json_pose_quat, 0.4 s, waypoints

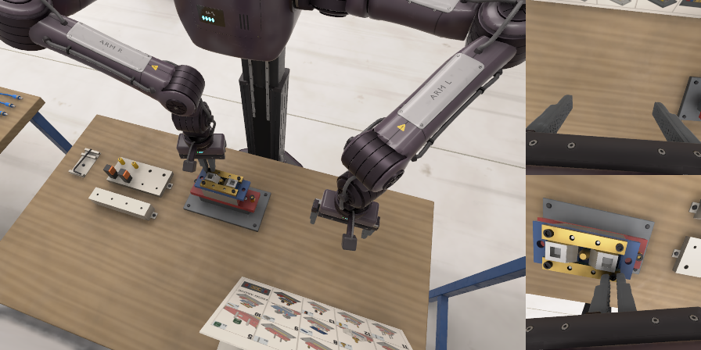R 353 -4 150, 0 -1 -100, 28 -96 1, 9. L 423 361 172, 0 0 -100, 1 -100 0, 110. Base. Camera 709 287 857, -46 -18 -87, -31 95 -3
{"right": {"position": [0.353, -0.004, 0.150], "rotation": [0.003, 0.990, 0.144, -0.001], "gripper": 0.009}, "left": {"position": [0.423, 0.361, 0.172], "rotation": [0.000, 1.000, 0.003, -0.001], "gripper": 0.110}, "base": [0.000, 0.000, 0.000]}

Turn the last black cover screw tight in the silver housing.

{"right": {"position": [0.352, -0.001, 0.149], "rotation": [0.003, 0.989, -0.146, 0.001], "gripper": 0.024}, "left": {"rotation": [0.000, 1.000, 0.008, 0.000]}, "base": [0.000, 0.000, 0.001]}
